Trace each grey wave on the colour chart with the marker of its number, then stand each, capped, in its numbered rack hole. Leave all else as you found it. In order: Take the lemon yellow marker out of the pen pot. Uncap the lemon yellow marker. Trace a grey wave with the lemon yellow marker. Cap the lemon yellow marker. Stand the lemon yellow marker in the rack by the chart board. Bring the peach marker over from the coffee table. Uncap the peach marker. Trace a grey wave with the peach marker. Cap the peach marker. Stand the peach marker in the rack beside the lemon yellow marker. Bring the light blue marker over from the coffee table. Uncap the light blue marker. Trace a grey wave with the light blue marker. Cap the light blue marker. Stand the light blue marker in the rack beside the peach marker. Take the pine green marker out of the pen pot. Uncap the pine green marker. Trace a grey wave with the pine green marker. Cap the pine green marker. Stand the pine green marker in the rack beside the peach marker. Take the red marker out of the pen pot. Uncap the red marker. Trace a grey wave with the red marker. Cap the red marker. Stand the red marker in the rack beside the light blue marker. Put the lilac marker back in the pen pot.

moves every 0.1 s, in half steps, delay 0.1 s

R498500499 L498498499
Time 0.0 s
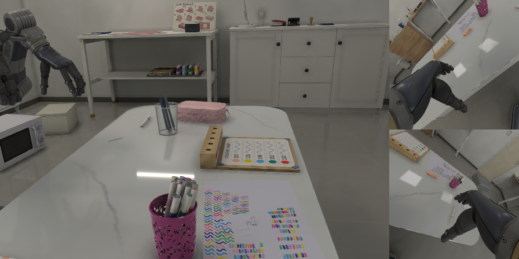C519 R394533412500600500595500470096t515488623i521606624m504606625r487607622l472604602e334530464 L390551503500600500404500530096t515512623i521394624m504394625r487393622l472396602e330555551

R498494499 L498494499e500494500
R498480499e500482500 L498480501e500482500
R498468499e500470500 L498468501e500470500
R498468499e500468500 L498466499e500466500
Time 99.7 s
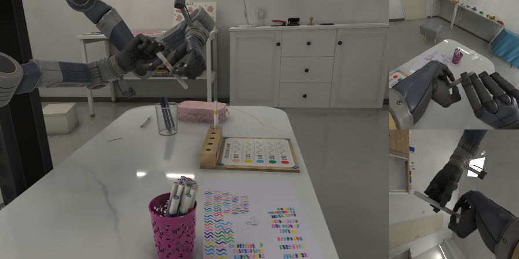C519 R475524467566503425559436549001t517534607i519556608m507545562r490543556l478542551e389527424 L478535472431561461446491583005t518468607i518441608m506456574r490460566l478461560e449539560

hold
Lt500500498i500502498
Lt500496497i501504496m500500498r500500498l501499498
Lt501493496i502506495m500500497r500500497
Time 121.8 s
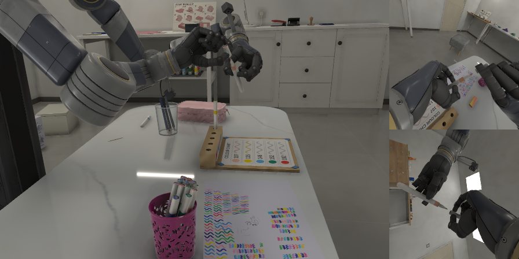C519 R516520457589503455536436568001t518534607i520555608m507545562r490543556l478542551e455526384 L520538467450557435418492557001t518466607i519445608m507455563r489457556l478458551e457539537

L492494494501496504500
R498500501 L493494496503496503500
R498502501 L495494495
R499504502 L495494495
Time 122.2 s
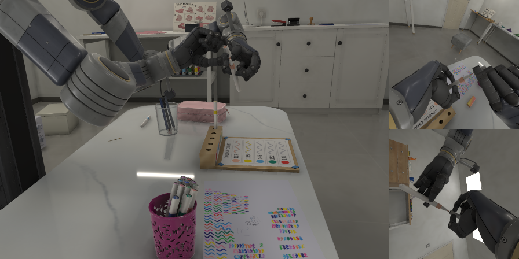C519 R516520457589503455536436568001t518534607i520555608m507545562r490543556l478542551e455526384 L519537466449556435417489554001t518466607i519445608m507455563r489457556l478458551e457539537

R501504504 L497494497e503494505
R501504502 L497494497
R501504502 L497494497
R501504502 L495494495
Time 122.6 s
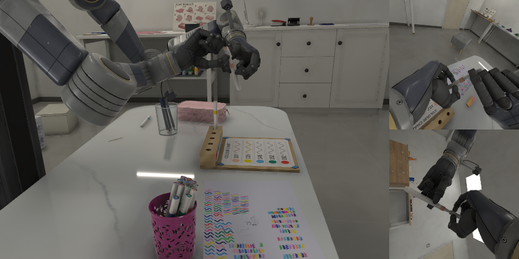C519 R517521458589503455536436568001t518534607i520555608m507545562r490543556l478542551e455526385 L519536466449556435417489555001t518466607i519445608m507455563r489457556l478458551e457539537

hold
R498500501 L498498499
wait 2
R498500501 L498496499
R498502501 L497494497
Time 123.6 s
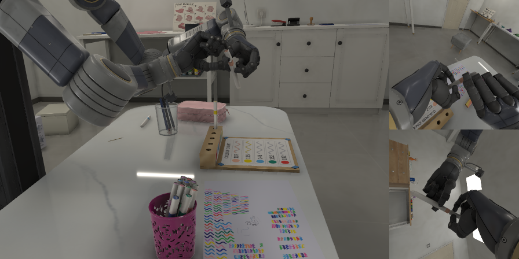C519 R517523459589503455536436568001t518534607i520555608m507545562r490543556l478542551e455527386 L518535465449556435417489555001t518466607i519445608m507455563r489457556l478458551e457539537

hold
hold
R498500501t502512494i501488492m500500502r500499501l501499501 Lt501487493i502512493m500500502r500500501l501501501
Rt503520488i503481486 L498498499t502479487i504519486r500501502l501501502
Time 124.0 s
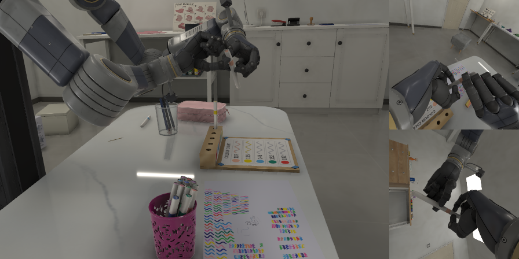C519 R517523459589503455536436568001t518534607i520555608m507545562r490543556l478542551e455527386 L518535465449556435417489555001t518466607i519445608m507455563r489457556l478458551e457539537

Rt504526483i504477481 Lt503474482i505524480m500500501r500500501l500501501
R498502501 L495496497t504475483
R501502502i505477480m500500499r500501499l500500499 L495494497m500500499r500499499l500499499
R501504502 L495494495t505476484i506525479
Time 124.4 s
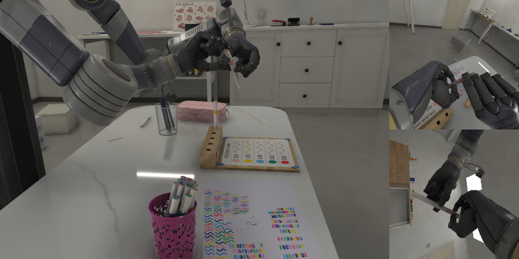C519 R517523459589503455536436568000t518535606i519555608m507545564r490542557l479541552e455527386 L518534464449556435417489554000t517464605i519445609m507455564r490457557l478459552e457539537

R501506504504500499500 L497492495498502499500m500500499r500500499
R501508504509500496500 L494492493497504497500
R500508506511500495500 L494490491497504495500
R500510506511500495500 L493488489495504495500
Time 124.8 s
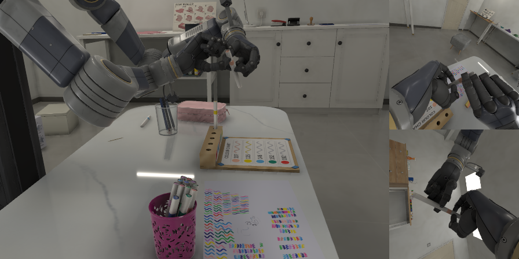C519 R518524459589503455535433565000t516536606i519555608m507545563r490543556l478541551e455528387 L518534464449556435417490555000t516464605i518444609m507455563r490457556l478458551e457539537

R502510506509500496500 L491486490495506495500
R502512506509500496500 L491486488497506495500
hold
hold
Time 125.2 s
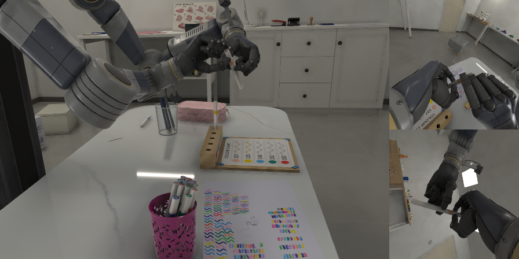C519 R518524460589503455532427560000t514537606i519555608m507545563r490543556l478541551e454529390 L518533464449556434418494558000t516464605i518444609m507455563r490457556l478458551e458539537

R502510506
hold
R501510504497498503500 L492490494t506477485i507526477
R498506501486498508500 L493494496503498503500
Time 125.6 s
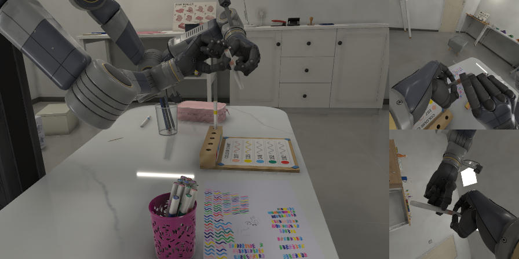C519 R518524460589503455532426559000t514537606i519555608m507545563r490543556l478541551e454529390 L518533464449556434419494558000t516464605i518444609m507455563r490457556l478458551e458539537

R498500499476500512500 L495498497506494507500
R498498499484500508500 L498500501505494505500
R498496499 L498500501
R497496497498500501500t507524484l500501500 L500502500
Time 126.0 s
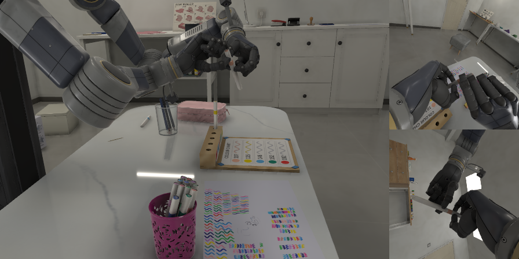C519 R518524460589503455536435567000t516537606i519555608m507545563r490543556l478541551e454528387 L518534464449556434417489555000t516464605i518444610m507455563r490457556l478458551e457539537

R497496497 L501502502
R497494497 L501502502
R496494499
hold
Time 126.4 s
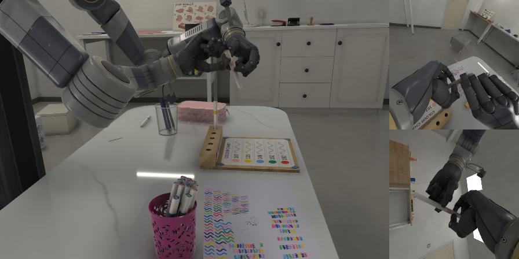C519 R518524459590504456536436568000t518536606i519555608m507545563r490543556l478542551e454527386 L518534464449556434417489555000t517464605i518444609m507455563r490457556l478458551e457539537

hold
L498504501
R495494497
L500504500
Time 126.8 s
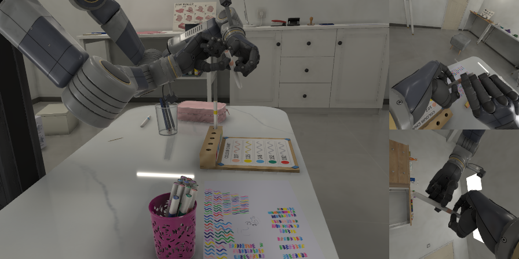C519 R518523459589503455536436568000t518536606i519555608m507545563r490543556l478542551e454527386 L518534464449556434417490555000t518464606i518444609m507455563r490457556l478458551e457539537

hold
hold
Rt503519489i504481486 Lt504478487i507524478
Rt501507497i501493496 Lt503482491i505521482m500500499r500499499l500500499
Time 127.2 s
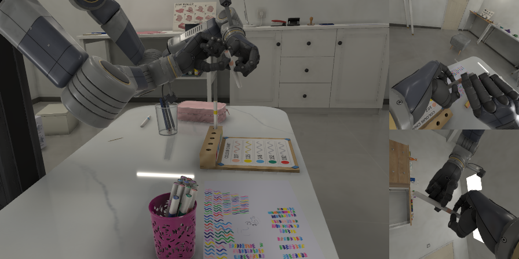C519 R517523459589503455536436568000t519536606i519555608m507545563r490543556l478542551e454527386 L518534464449556434417490555000t518464606i519445609m507455563r490457556l478458551e457539537

Rt500499500i500501500 Lt502486494i504518486m500499499
Rt500498500i500502500 Lt501490496i503514489
Rt500497499i500503499 Lt501492497i503512491
Rt500496499i500504499 L498502501t500494498i502510492
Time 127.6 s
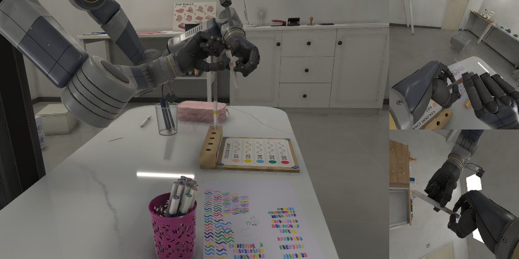C519 R517523459589503455536436568002t519534607i519557608m507545563r490543556l478542551e454527386 L518534464450556434417489555000t519465607i519446609m507454562r490456555l478458550e457539537

Rt499493500i499508500m500499505r500498503l500498503 Li502509493
Rm500498507r500499503l500499503 Lt500495498i502508494
Rt499498500i499504500m500498508r500498507l501498506 Lt499495498i501507495m500501501
R500500500t499502500m500500506r500500504l501499503
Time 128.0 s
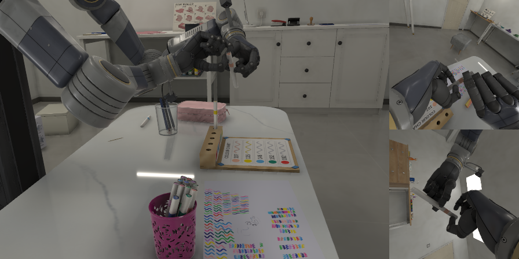C519 R517523459589503455536436568012t518527606i518564608m507544567r490542558l478541553e454527386 L518535465449556434417489555001t519466607i519446608m507454562r490456555l478458550e457539537

R498500501t499497500i499505499r500500504 Li501506496l501500501
R487498505t499492502i499509500m500501502r500500502l500500502 Lr500501500
R474498511t499492501r500500502
R463498516t499495500r500500502e502506516 Lt500495498r500501501
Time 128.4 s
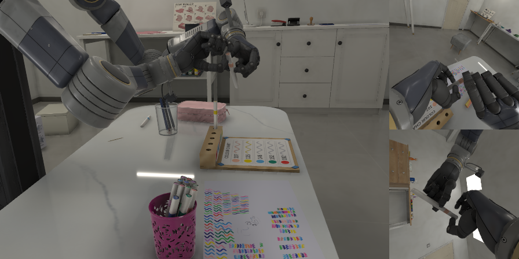C519 R516523459589503455536436568017t517524607i517569607m507544573r490541563l478540556e454528387 L518535465449556434417489555001t518466607i519445608m507455563r490456556l478458551e457539537

R456498520l500500502
R459498519i500501500m500500501r500499501 Lm500500501
R471498514r500499501
R483498506
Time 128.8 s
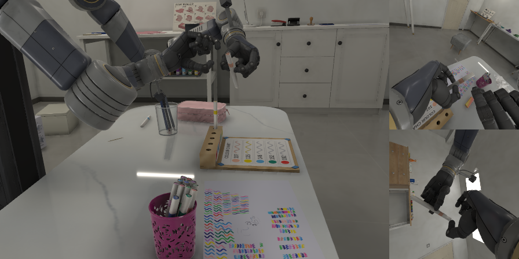C519 R508523464590503456536436568025t516519607i517574608m507544574r490541565l478540559e454530390 L518535465449556434417489555001t518466607i519445608m507455563r490457556l478458551e457539537

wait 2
Rl501499500
hold
Rt501498504i500503506m499500504
Rt501491513i501513515m499504522
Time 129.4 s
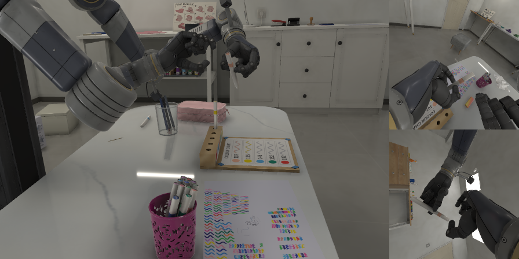C519 R506523464589503455536436568025t516519607i517574608m507544575r490540566l479539560e453530391 L518535465449556434417489555001t518466607i519445608m507455564r490457556l478458551e457539537

Rt502480517i502524516m498526543
Rt499473512i504526509m499552544
Rt499478504i506514503m498555527
Rt498488499i505506499m503535507
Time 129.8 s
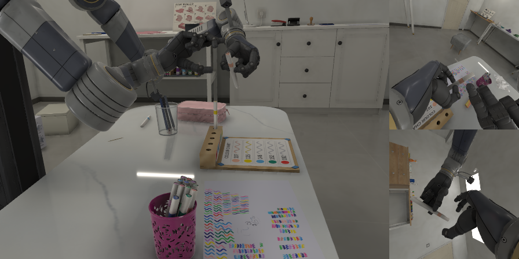C519 R506523464589503455536436568081t517495625i519603625m504579623r490540566l479539560e453530391 L518535465449556434417489555001t518466607i519445608m507455564r490457556l478458551e457539537

Rm502517500
hold
Rt499504501i501494501m501495500
R498496499505498503500t499512501i500484501m500489500
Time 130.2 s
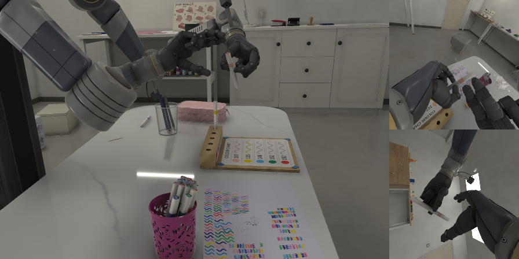C519 R506523464589503455536436568096t516488623i523605624m506605626r490540566l479539560e453530391 L518535465449556434417489555001t518466607i519445608m507455564r490457556l478458551e457539537

R497492497510496508500t499515501i500485501m500489500 L498498501502500499500
R497486495518496514500t500512500i500488500m500488500
R496484493526494520500t500511500i500489500m500488500 L498498501502500499500
R496482493529492524500t500512500i500489500m500488500 Lt499496498r500500501l501501501
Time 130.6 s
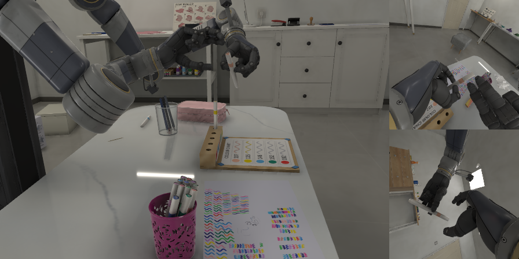C519 R506521464590515459540432562070t515504624i523587626m506590626r490540566l479539560e453531390 L518535465449557435417489555001t518466607i519445608m507455564r490457556l478458551e457539537

R497480490529490524500t500513500i500488500m500488500 L499498498502500499500
R497480490529490524500t500511500i500488500m500488500e492502486
R497482490529492524500t500510500i500489500m500488500e493502487 L500500500502500499500
R497482490529492524500t500509500i500494500m500494500e489504488 L498500501504498499500
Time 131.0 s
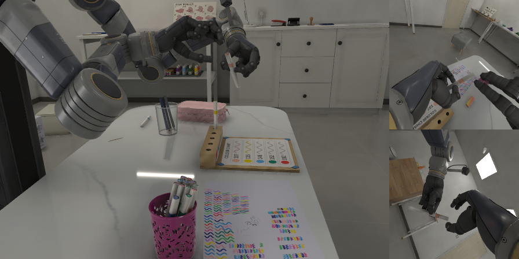C519 R506518463587540471549428549040t515518625i523572626m506574626r490540566l479539560e450533387 L518535465450557436417488554001t518466607i519445608m507455564r490457557l479459552e458538537

R497482490531492523500t500503500i500497500m500495500e487506489 L498498501
R499482490531492523500t500504500 L498498501502500499500
R499484490529490524500t500502499i500498499m500497499
R501486487529490524500t500507499i500496499m500496499r500500497l500500498 L500498500502500499500
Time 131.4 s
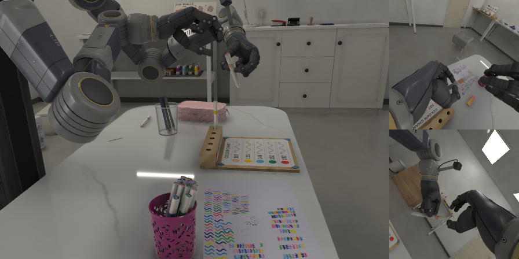C519 R506515461579560488560428536028t515524625i523567626m506568626r490540566l479539560e448534385 L518535465450559436417487554001t518466607i519445608m507455564r490457557l479459552e458538537

R505490486529492524500t500501500i500501500m500499500r499500500l500501500
R509494485529492524500m500501500r500500501l500500501 L498498501502500499500
R511496485531492523500l500500501 L498500501504500499500
R511498485531492523500m500501500
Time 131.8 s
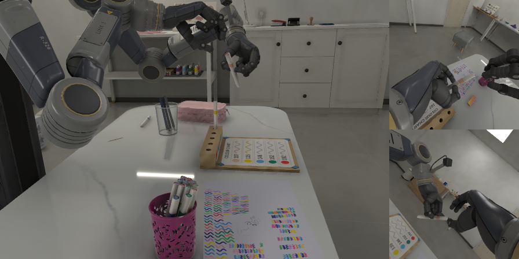C519 R507514459567574508570434525025t515527624i523567625m506567625r490540566l479539560e444535382 L519535465450560437417487553001t518466607i519445608m507455564r490457557l479459552e458538538

R511500485529492524500e486500479 L498498501
R512502484529492525500
R512502484529490525500 L498498501502498499500
R512502484529490524500
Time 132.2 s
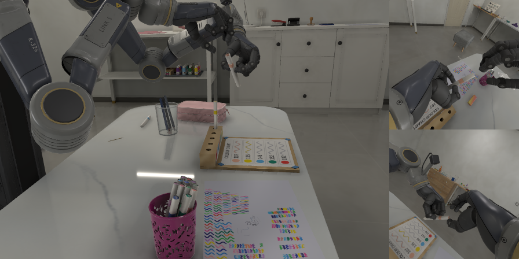C519 R509515457551581530581444516026t515526624i523568625m506567625r490540566l479539560e441536378 L519535466451561438416486553001t518466607i519445608m507455564r490457557l479459552e459538538

R513502486529492524500 L498498499500500500500
R511502487529492524500
R511502487526492522500
R508502490521494515500e490498486
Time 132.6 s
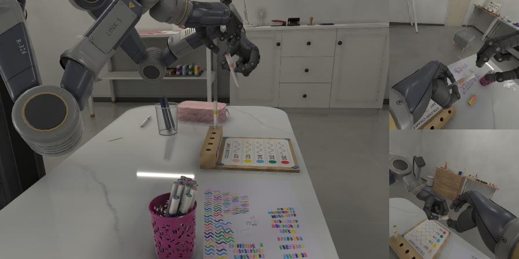C519 R511515455535580548588455511026t515526624i523568625m506567625r490540566l479539560e437536375 L519535465451561438416486553001t518466607i519445608m507455564r490457557l479459552e459538538

R504500493515496509500
R501500496507498504500
R498500501
hold
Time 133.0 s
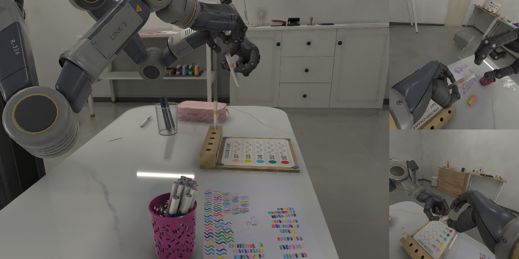C519 R513516453527577559592461509026t515526624i523568625m506567625r490540566l479539560e436536373 L519535465451561438416486553001t518466607i519445608m507455564r490457557l479459552e459538538

hold
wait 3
R499506502501502498500
R497512505503502495500
R496520509507502494500
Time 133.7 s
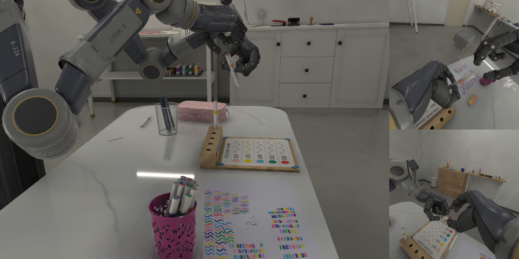C519 R513517454528576559591460508026t515526624i523568625m506567625r490540566l479539560e435537374 L519535465451561438416486553001t518466607i519445608m507455564r490457557l479459552e459538538

R499524513506504492500
R504524514
R504520515501502498500
R505516511
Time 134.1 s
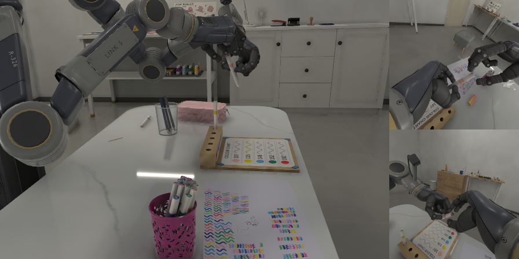C519 R513522457532573561590456505026t515526624i523568625m506567625r490540566l479539560e429542378 L519535465451561438416486553001t518466607i519445608m507455564r490457557l479459552e459538538

R502510508
R499504504
R499500502
hold
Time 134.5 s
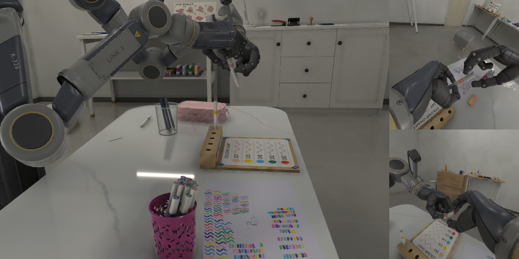C519 R514524458533572561590456504026t515526624i523568625m506567625r490540566l479539560e428544380 L519535465451561438416486553001t518466607i519445608m507455564r490457557l479459552e459537538

Rt500505500i500496500m500496500
Ri500495500
Rt500505500i500495500m500495500
Rt500504500i500495500m500495500
Rt500504500i500495500m500495500
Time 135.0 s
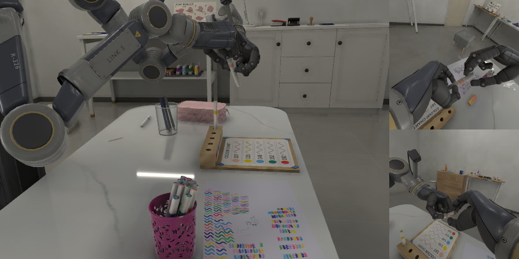C519 R514524459533572561590456504019t515530624i523564625m506564625r490540566l479539560e428543380 L519535465451561438416486553001t518466607i519445608m507455564r490457557l479459552e459538538

Rt500504500i500495500m500495500
Rt500505500i500495500m500495500
Rt500505500i500495500m500495500
Rt500500499i500494500m500499500
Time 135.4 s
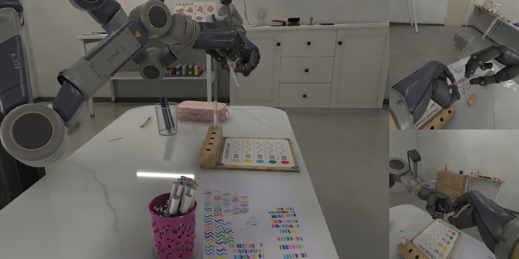C519 R514524459533572561590456504008t515535625i524558626m506557625r490540566l479539560e428543380 L519535465451561438416486553001t518466607i519445608m507455564r490457557l479459552e459538538

Rt500504499i500498499m500499499r500500499
Rt501509497i499497498m500497498r500500498l500500498
Rt501512497m500495498r500500497l501500497
Rt501509497m500496498r500500497
